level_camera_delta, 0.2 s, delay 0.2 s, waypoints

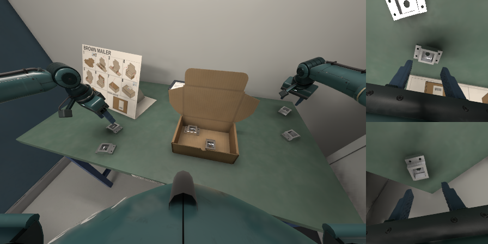R 551 369 519, 37 88 29, -60 -2 80, 58. L -330 365 381, 8 98 17, -88 -1 47, 58. Base. Head 0 46. Camera 446, 0 72 70, 100 0 0

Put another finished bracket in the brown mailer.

R501500500 L500545505500500500499 B500500500
